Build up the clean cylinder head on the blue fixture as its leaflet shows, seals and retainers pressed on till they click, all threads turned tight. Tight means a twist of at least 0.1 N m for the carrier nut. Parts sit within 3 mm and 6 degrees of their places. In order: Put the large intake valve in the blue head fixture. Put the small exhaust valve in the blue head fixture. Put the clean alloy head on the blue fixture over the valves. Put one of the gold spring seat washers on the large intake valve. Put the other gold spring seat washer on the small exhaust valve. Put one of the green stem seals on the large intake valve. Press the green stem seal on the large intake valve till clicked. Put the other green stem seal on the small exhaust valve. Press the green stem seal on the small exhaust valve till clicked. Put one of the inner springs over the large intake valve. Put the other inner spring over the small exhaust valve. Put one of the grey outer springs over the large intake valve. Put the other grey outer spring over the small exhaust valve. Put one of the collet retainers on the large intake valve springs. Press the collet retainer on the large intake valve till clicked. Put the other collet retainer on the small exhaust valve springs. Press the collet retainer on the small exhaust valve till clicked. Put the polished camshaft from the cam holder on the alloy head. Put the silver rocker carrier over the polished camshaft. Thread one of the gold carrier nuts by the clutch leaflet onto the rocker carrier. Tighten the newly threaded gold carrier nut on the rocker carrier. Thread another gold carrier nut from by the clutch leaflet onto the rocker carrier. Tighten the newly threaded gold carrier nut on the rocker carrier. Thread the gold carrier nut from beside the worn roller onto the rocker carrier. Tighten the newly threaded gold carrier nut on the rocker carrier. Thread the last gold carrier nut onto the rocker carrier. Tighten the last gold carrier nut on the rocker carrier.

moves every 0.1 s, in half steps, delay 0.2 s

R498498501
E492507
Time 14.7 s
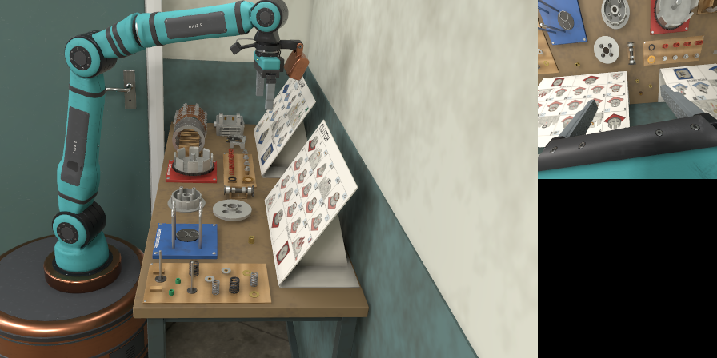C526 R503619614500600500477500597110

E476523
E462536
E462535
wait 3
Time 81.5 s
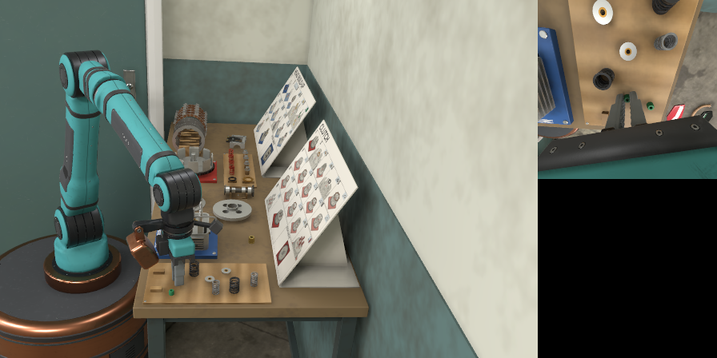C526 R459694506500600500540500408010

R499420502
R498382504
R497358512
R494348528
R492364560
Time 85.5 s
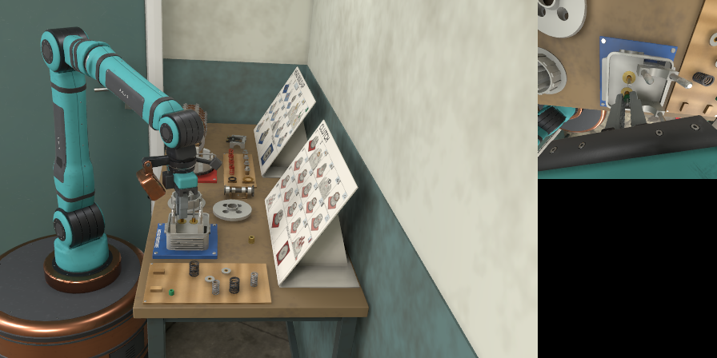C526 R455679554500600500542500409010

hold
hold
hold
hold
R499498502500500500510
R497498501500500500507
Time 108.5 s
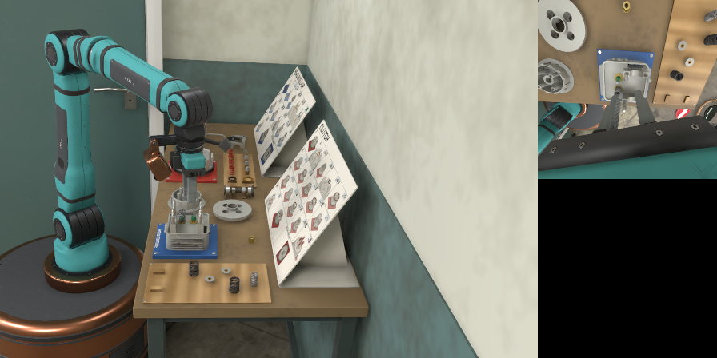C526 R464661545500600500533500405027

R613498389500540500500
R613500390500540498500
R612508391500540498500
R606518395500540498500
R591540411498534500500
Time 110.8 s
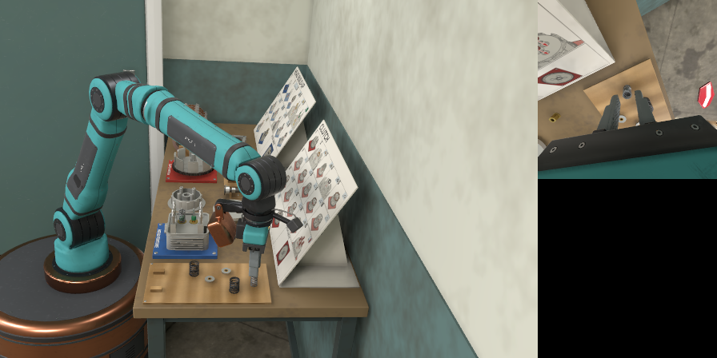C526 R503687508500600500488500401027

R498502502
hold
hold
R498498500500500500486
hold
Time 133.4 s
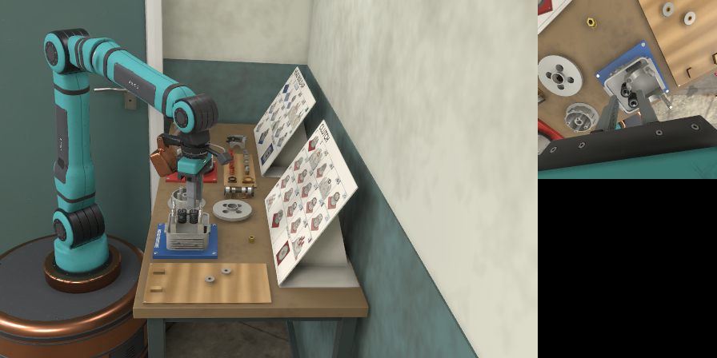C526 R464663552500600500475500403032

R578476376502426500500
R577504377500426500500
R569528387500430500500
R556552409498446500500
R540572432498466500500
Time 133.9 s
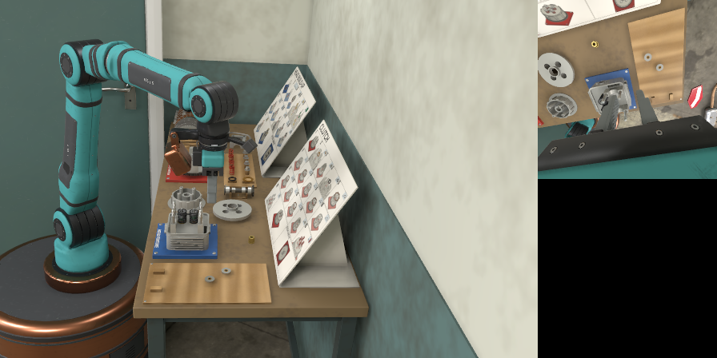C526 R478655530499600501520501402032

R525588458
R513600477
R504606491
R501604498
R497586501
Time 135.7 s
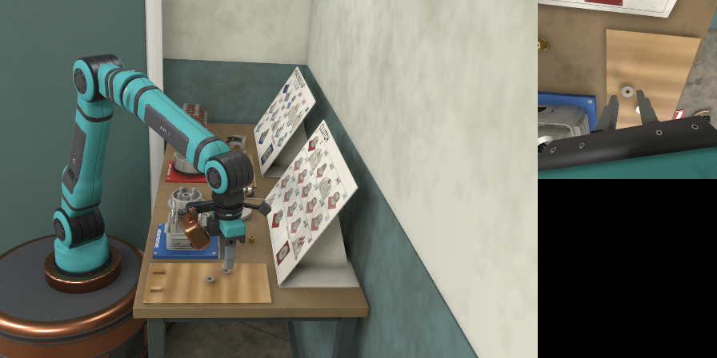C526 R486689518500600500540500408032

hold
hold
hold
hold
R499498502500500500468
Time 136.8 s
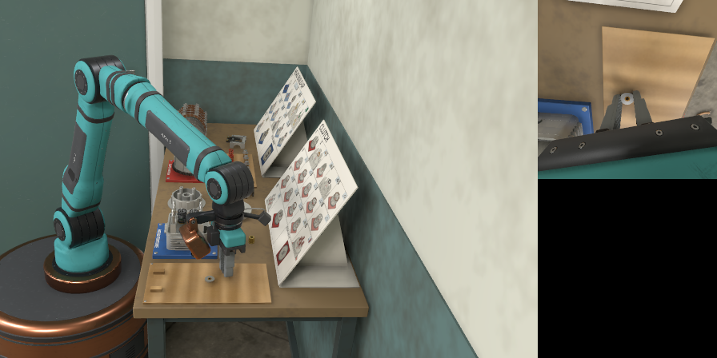C526 R486693518500600500540500408021

R497366503
R484348517
R463346541
R437374571
R411414601500498500500
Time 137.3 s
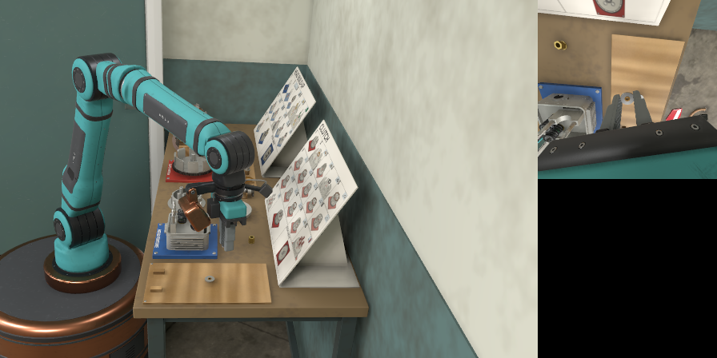C526 R484670520500600500540500408021

R394454620500496500500
R385480631
R387498627502496501500
R397514618
R419528591
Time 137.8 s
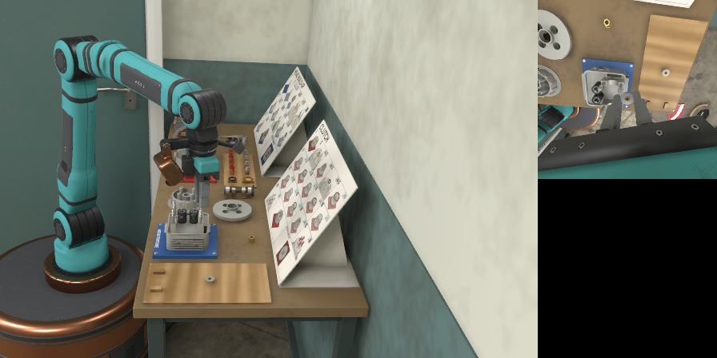C526 R464659542500600500541500409021

R450542556
R477540527499498502500
hold
hold
hold
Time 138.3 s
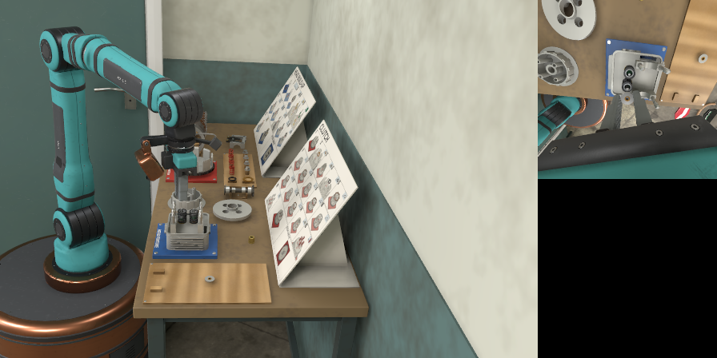C526 R454666554500600500542500409021

hold
R497498501
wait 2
R499508502
R499516502501500498500
R500526500
R500526500
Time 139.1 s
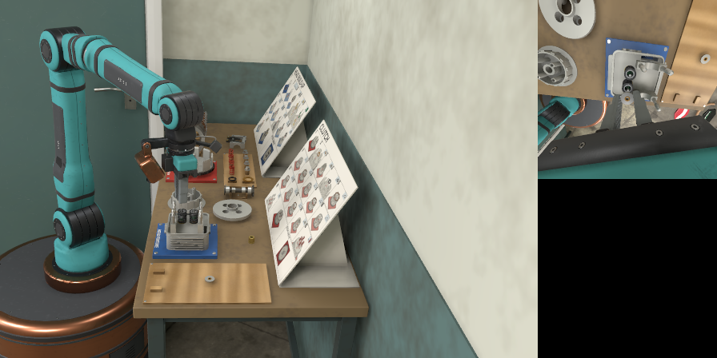C526 R454668554500600500543500409021

R500522500
R499518502
hold
hold
hold
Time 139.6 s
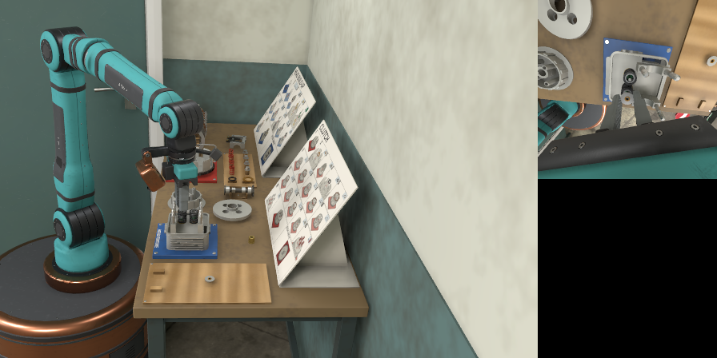C526 R455673554500600500542500409021

hold
R497504501
R497510501
R497512501
hold
hold
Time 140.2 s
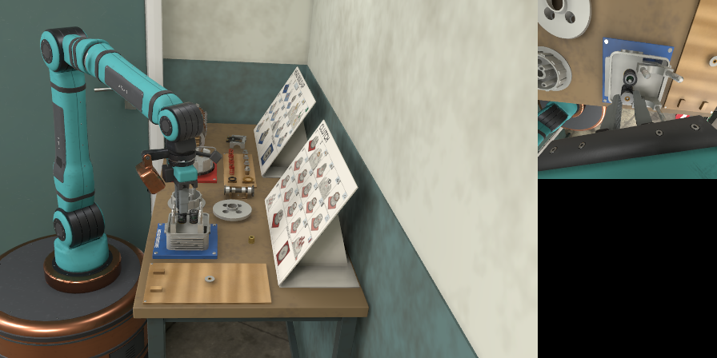C526 R455674554500600500543500409021

hold
hold
R497498501500500500510
R497498501500500500507
hold
hold
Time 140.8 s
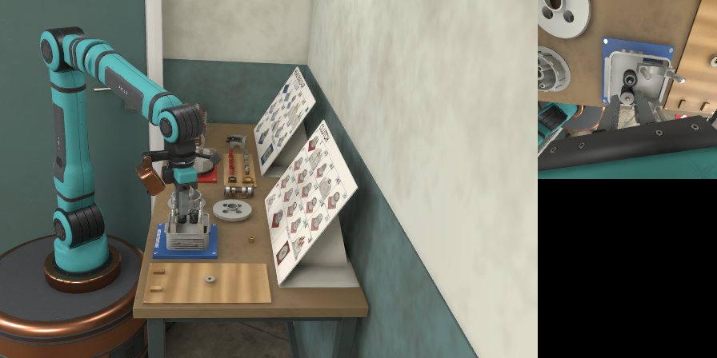C526 R454675554500600500542500409028

R499492502
R499484502
R499480502
hold
hold
hold
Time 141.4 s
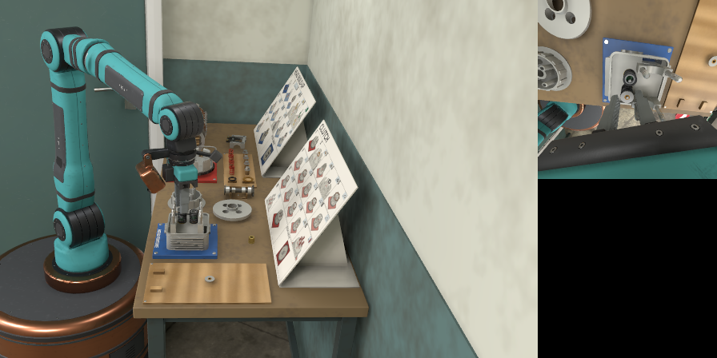C526 R455673554500600500542500409028

hold
R497498501500500500485
hold
hold
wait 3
R497500501
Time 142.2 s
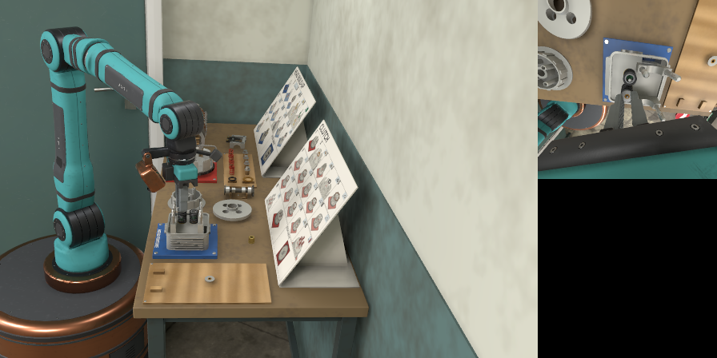C526 R455673554500600500542500409013

R499504502
R499508502
R499512502
R496512503
R496514503
R497516501
hold
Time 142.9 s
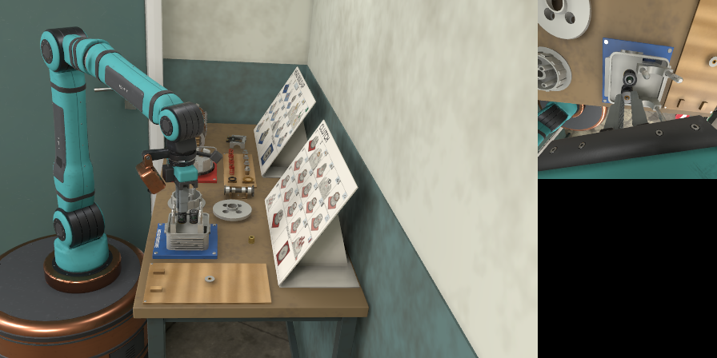C526 R455674554500600500543500409013

hold
hold
R498482499500500500519
R501450494500502500500
R513412468500510500500
R527388438500522500500
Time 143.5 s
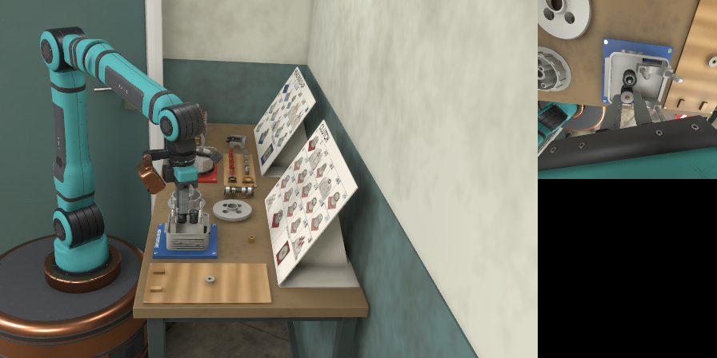C526 R455672553500600500542500409032

R549408397500538500500
R563442368500550500500
R573476350500556500500
R573498346500558500500
R566522358500556500500
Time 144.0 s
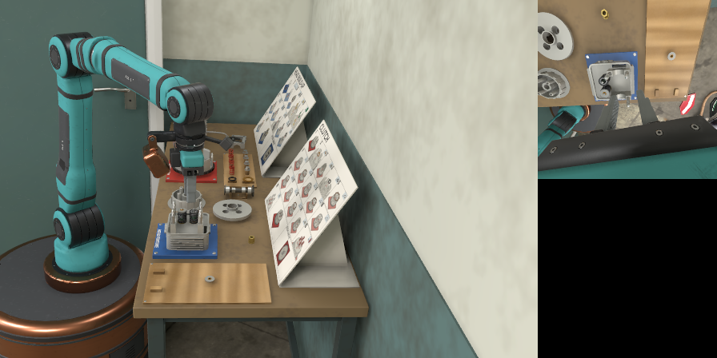C526 R465657534500600500519500402032

R555546379500550500500
R540572413500534500500
R525594443
R513608469
R505610487
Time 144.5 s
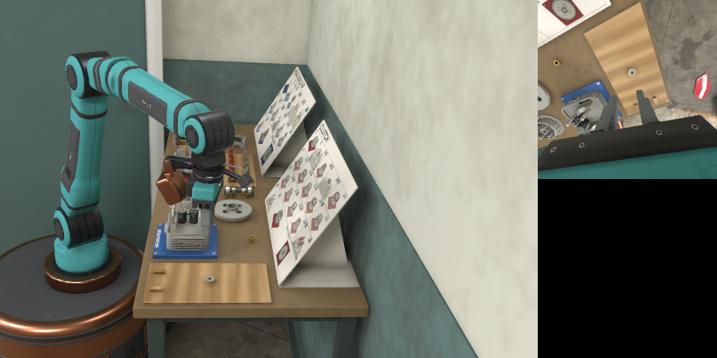C526 R476667511500600501488501401032

R500598496
R498574500
R496544502
hold
hold
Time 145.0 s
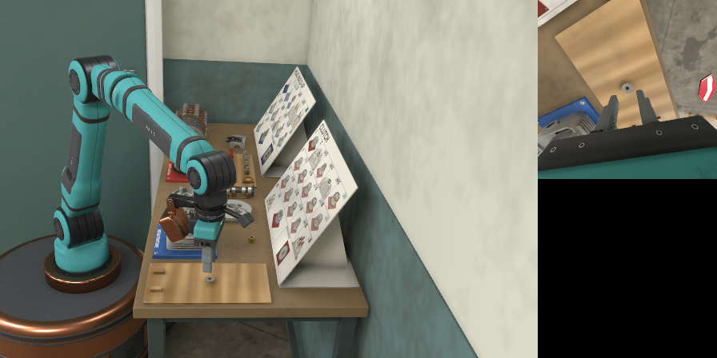C526 R477686509500600501488501401032

hold
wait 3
R500514500498500500500
R502530500
R502540500
R500536500
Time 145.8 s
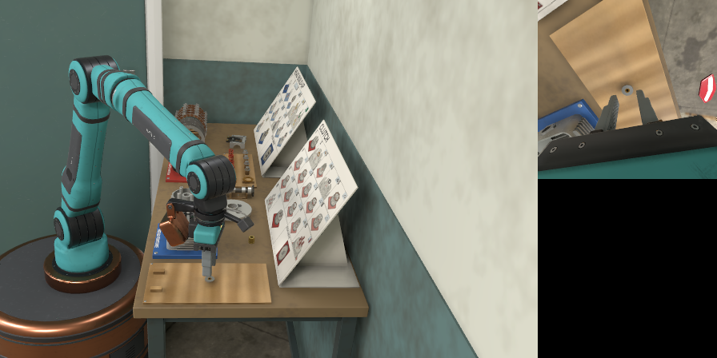C526 R477688509500600500488500401032

R498522500
hold
hold
hold
hold
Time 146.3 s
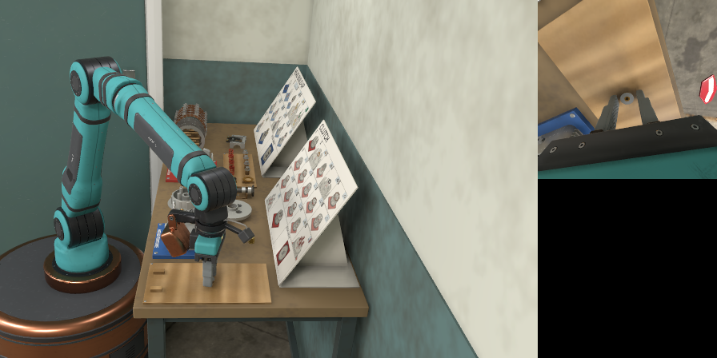C526 R477694509500600500488500401032

R498498502500500498468
hold
hold
R498496500
R498480500
R498450500
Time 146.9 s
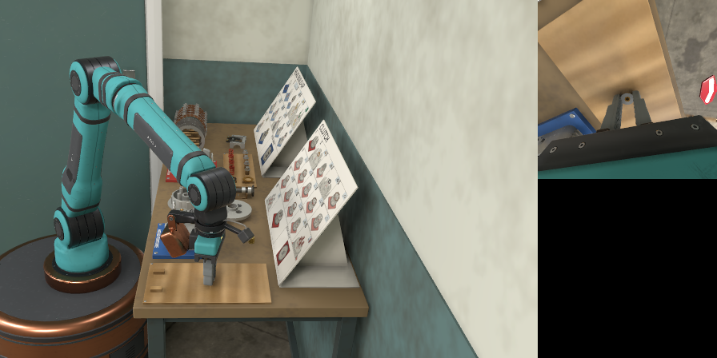C526 R477694509500600500488500401020

R498408502
R497366504
R491348523500502500500
R480346553500504500500
R467374591500508500500
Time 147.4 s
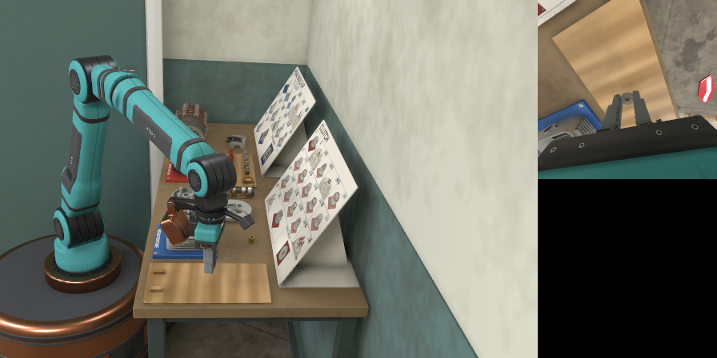C526 R477679509500600500488500401020

R456416627500510500500
R449454651500514500500
R443482665502514502500
R443498660502514502500
R448514649502512500500
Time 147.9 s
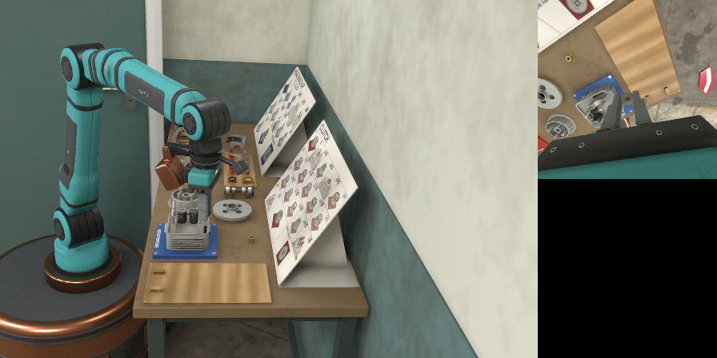C526 R470659530500600499481499402020

R460528615502510500500
R474542570
R488540532
R494528510
hold
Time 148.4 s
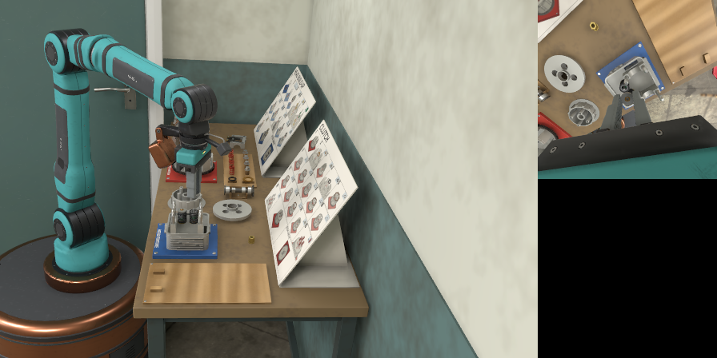C526 R462664554500600500474500403020

hold
hold
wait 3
R500506500
R500516500
R502524499
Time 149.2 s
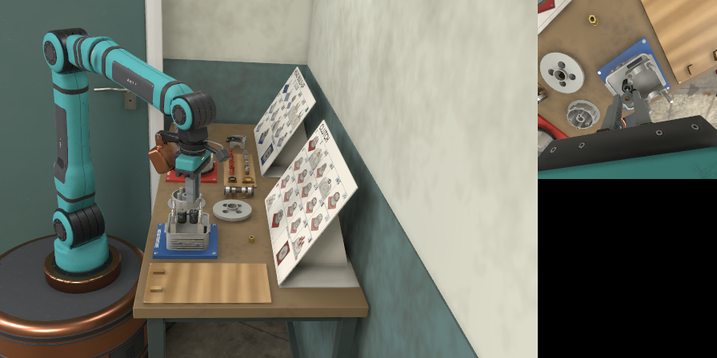C526 R462667555500600500474500403020

R502526499
R500522500
R499518502
R499510502
hold
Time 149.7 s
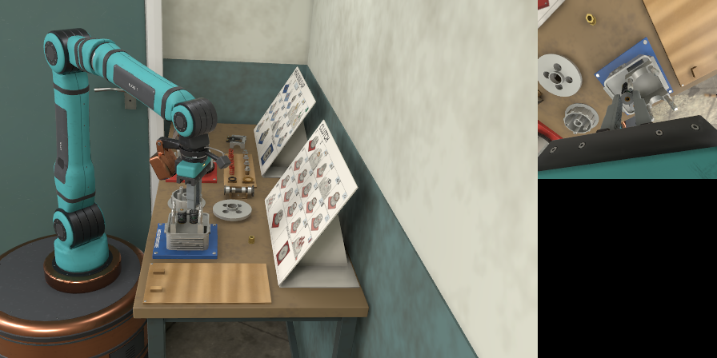C526 R462672554500600500474500403020

hold
hold
hold
R496504501
R498510501
R498510501
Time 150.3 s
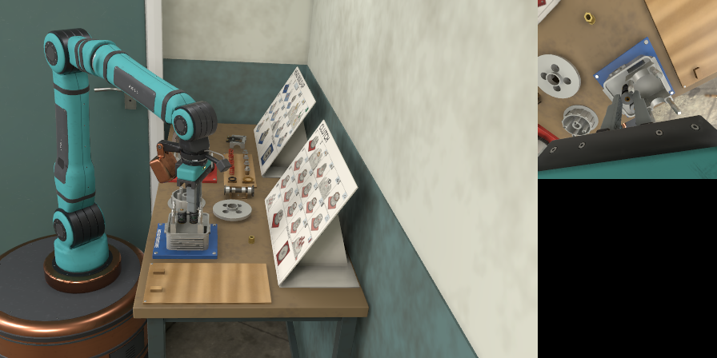C526 R462673555500600500474500403020

R498506501
hold
hold
R499498502500500500510
R499498502500500500508
hold
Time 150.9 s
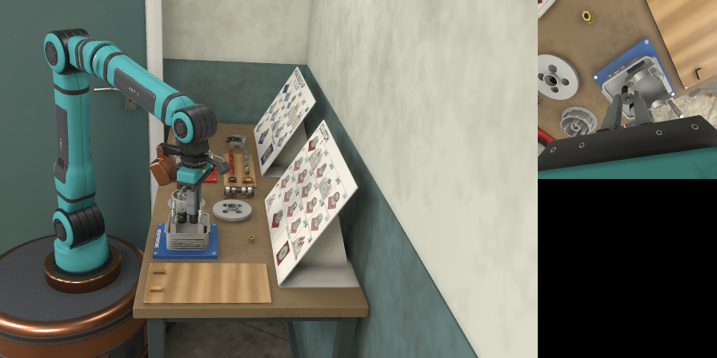C526 R462675554500600500474500403020

hold
R496496501
R496490501
R496484501
hold
hold
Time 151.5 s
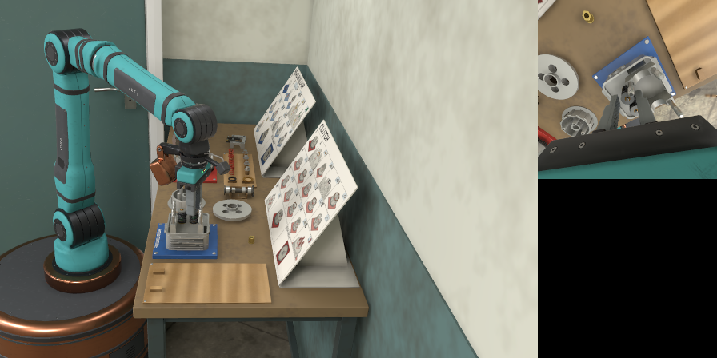C526 R462674554500600500474500403028

hold
hold
R498496501500500500485
hold
hold
hold
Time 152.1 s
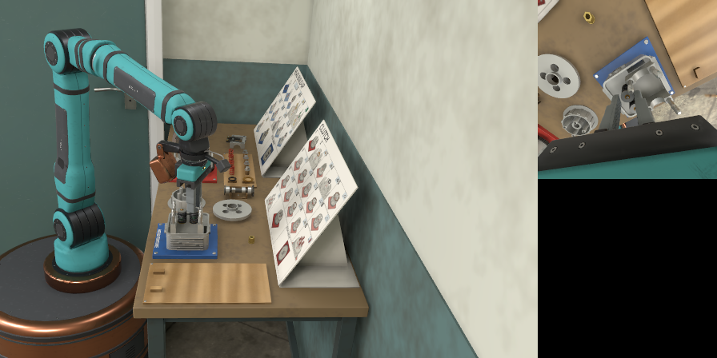C526 R462673554500600500474500403013

R499500502
R499506502
R499510502
R498512501
R496514501
R498518501
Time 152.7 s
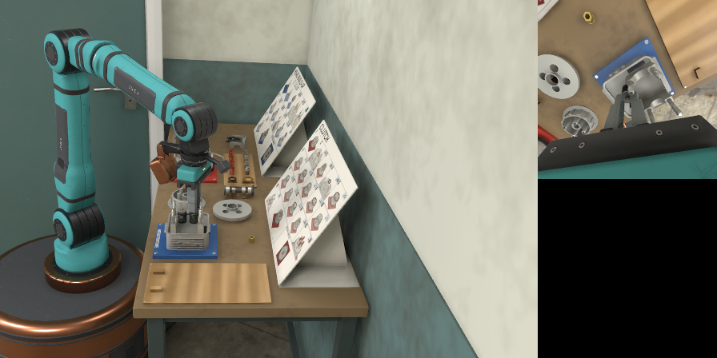C526 R462674555500600500474500403013

R498520501
hold
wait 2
R499490502500500500540
R500462508500498500540
R507432527500484500540
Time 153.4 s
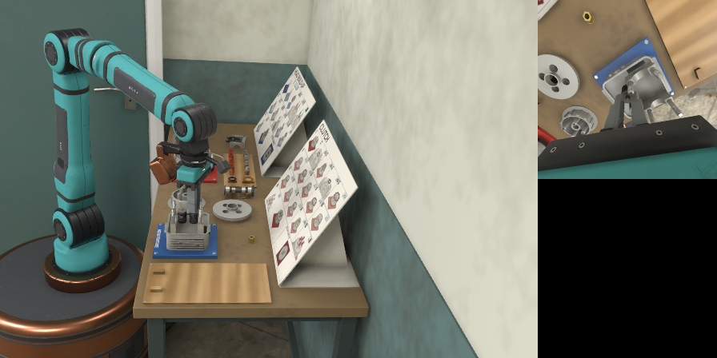C526 R462674554500600500474500403013

R513410548500468500540
R524422572500444500538
R531450586500424500500
R538474598500410498500
R538488608500404498500
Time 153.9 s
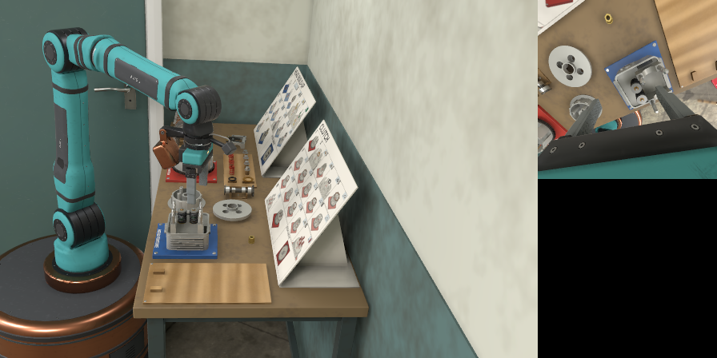C526 R465662562499600500494500400101

R542494614500402498500
R543496615500402500500
R542498616502402501500
R542498616502402501500
R541498614503402500500
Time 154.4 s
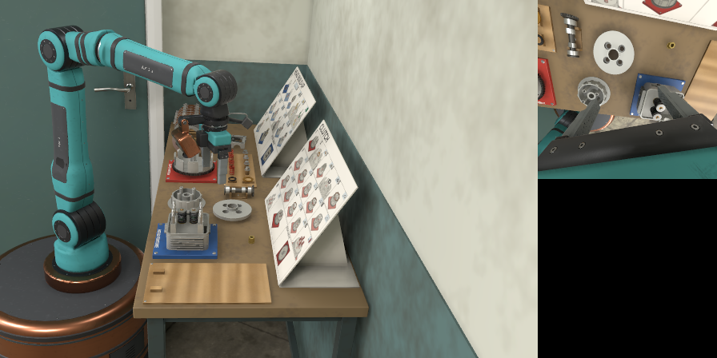C526 R474660584500600499558500418101

R542500613501402499500
R540508606502404499500
R536518598502406499500
R530534583502420499500
R524552569502438498500
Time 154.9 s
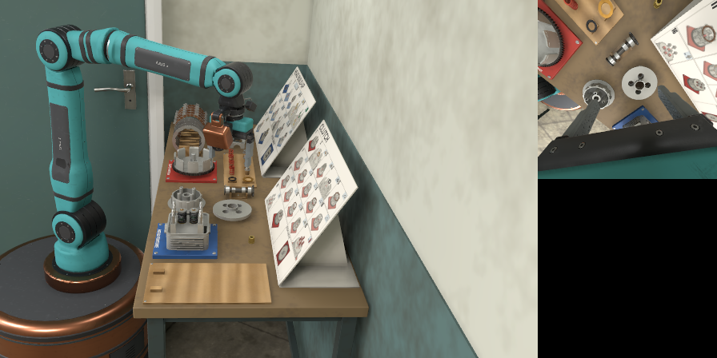C526 R483661606499600500597501474101

R518572551500462498500
R512586536
R507582520
R501566510
R498538504
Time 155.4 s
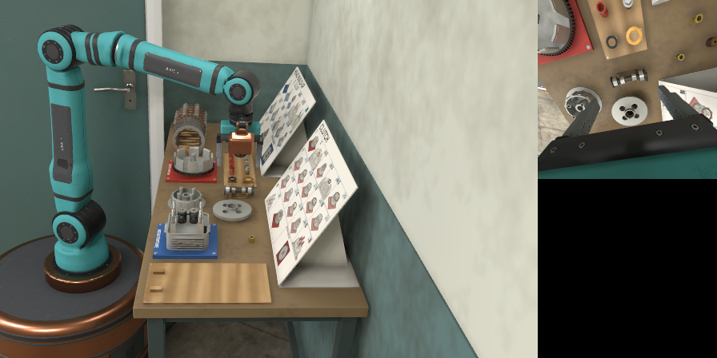C526 R488674618500600499600500509101

hold
R498504502
hold
hold
hold
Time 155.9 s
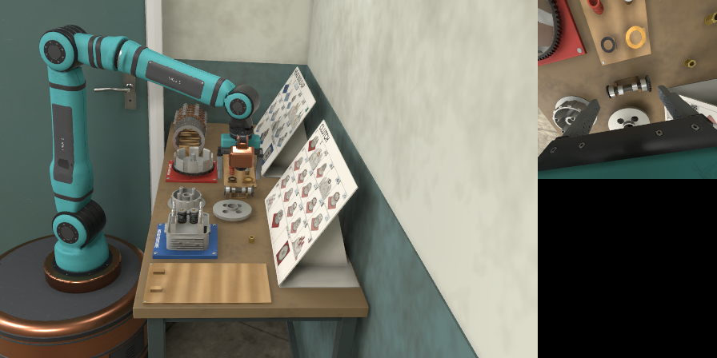C526 R488681619500600500600500509101

hold
R500514500502500500500
R502532500
R502548500
R500552500
R498546502
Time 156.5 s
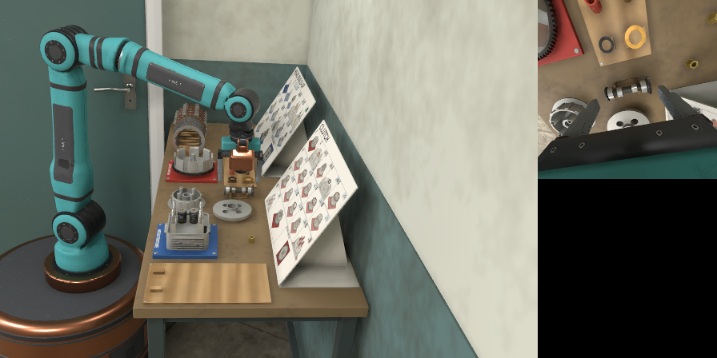C526 R488685619500600500600500509101

R498536502
R498522502
hold
hold
hold
